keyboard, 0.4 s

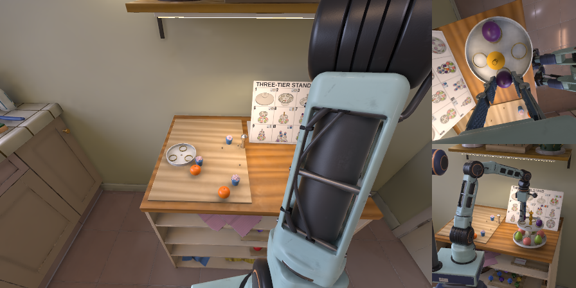R 367 409 447, 0 100 1, -4 1 -100, 40. Base. Camera 620, 0 67 74, 100 0 0

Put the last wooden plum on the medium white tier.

> f17 x10
